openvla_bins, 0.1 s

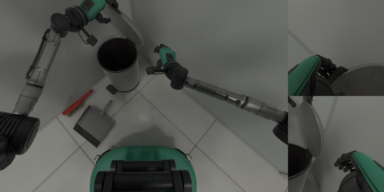R 60 -183 603, -30 -8 95, 8 -99 -6, 66, tips 15 6 125, 21 87 125, 4 87 125, -12 88 122, -27 89 109. L -136 -349 506, 31 -33 89, -54 71 45, 45, tips 15 -17 124, 21 -77 125, 4 -77 125, -12 -78 122, -27 -80 109. Camera 960, 1 -31 -95

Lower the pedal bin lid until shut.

128 128 128 128 128 128 176 128 128 128 128 128 128 128 128 128 128 128 128 128 128 128 117 143 131 136 129 124 120 128 128 128 128 128 128 128 128 128 128 128 128 128 128 128
